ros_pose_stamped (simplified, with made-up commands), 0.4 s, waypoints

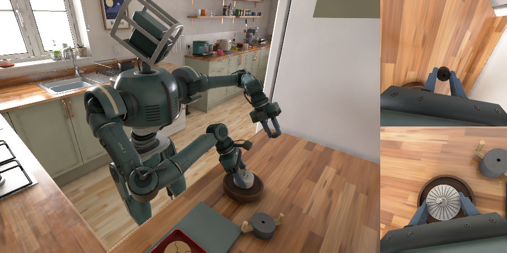R 480 65 55, 50 22 -84, 40 -92 0, 66. L 489 277 161, 55 6 -83, 83 10 55, 29. Base. Camera 738 -527 596, -59 66 -47, 74 67 0
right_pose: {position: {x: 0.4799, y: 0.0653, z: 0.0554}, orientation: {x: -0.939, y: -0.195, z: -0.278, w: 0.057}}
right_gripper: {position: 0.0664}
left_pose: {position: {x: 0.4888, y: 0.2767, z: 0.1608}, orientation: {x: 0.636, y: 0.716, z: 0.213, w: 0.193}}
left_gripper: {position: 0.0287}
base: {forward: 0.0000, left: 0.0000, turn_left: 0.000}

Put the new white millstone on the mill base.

right_gripper: {position: 0.0844}
left_pose: {position: {x: 0.4885, y: 0.2767, z: 0.1613}, orientation: {x: 0.636, y: 0.716, z: 0.213, w: 0.193}}
left_gripper: {position: 0.0000}
base: {forward: -0.0002, left: 0.0000, turn_left: 0.000}
